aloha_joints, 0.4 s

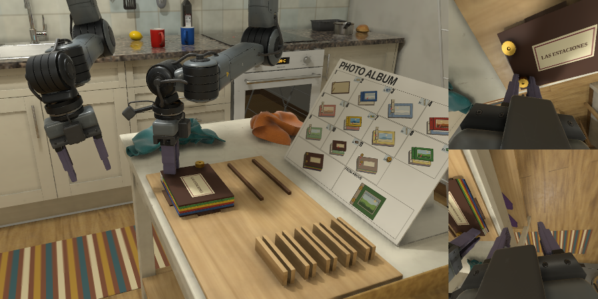R joints -13 -10 -6 107 7 -97 -23, 342 -134 912, -7 20 -98, 33 -92 -21, 60. L joints -4 4 -33 96 -76 -89 -170, 249 26 871, 0 0 -100, 98 -18 0, 20. Torso joints 612. Base. Camera 1111 114 1283, -92 4 -40, 4 100 1
[-0.077, 0.078, -0.584, 1.672, -1.334, -1.551, -2.971, 0.22, -0.232, -0.168, -0.097, 1.862, 0.123, -1.700, -0.406, 0.63, 0.612, 0.000, 0.000, 0.000]

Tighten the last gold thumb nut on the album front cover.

[-0.083, 0.081, -0.584, 1.679, -1.305, -1.552, -2.932, 0.38, -0.232, -0.168, -0.097, 1.862, 0.123, -1.700, -0.406, 0.63, 0.612, 0.000, 0.000, 0.000]
